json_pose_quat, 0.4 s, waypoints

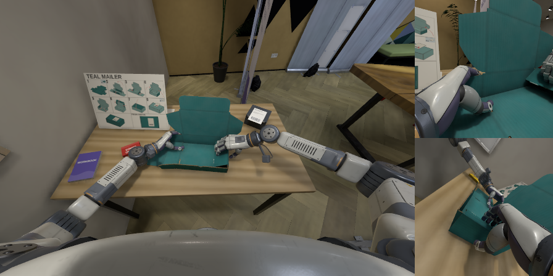R 468 -83 831, 3 32 -95, 8 94 33, 53, tips 15 13 124, 21 82 125, 4 82 126, -12 81 121, -27 83 109. L 562 130 809, 18 -81 -56, -87 14 -48, 44, tips 16 -18 124, 21 -77 126, 4 -77 125, -13 -78 121, -28 -80 109. Base. Head 0 52. Camera 123 0 1400, 62 0 -79, 0 -100 0
{"right": {"position": [0.468, -0.083, 0.831], "rotation": [0.009, 0.041, 0.985, 0.165], "gripper": 0.053, "thumb": [0.015, 0.013, 0.124], "index": [0.021, 0.082, 0.125], "middle": [0.004, 0.082, 0.126], "ring": [-0.012, 0.081, 0.121], "little": [-0.027, 0.083, 0.109]}, "left": {"position": [0.562, 0.130, 0.809], "rotation": [0.168, 0.490, -0.735, 0.437], "gripper": 0.044, "thumb": [0.016, -0.018, 0.124], "index": [0.021, -0.077, 0.126], "middle": [0.004, -0.077, 0.125], "ring": [-0.013, -0.078, 0.121], "little": [-0.028, -0.080, 0.109]}, "base": [0.000, 0.000, 0.000], "head": [0.001, 0.907]}

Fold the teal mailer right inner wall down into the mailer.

{"right": {"position": [0.470, -0.084, 0.826], "rotation": [0.006, 0.041, 0.989, 0.141], "gripper": 0.047, "thumb": [0.015, 0.018, 0.124], "index": [0.021, 0.081, 0.126], "middle": [0.004, 0.081, 0.125], "ring": [-0.012, 0.076, 0.121], "little": [-0.027, 0.079, 0.109]}, "left": {"position": [0.559, 0.129, 0.800], "rotation": [0.170, 0.490, -0.735, 0.436], "gripper": 0.062, "thumb": [0.010, 0.000, 0.123], "index": [0.020, -0.076, 0.126], "ring": [-0.012, -0.078, 0.122], "little": [-0.027, -0.080, 0.109]}}
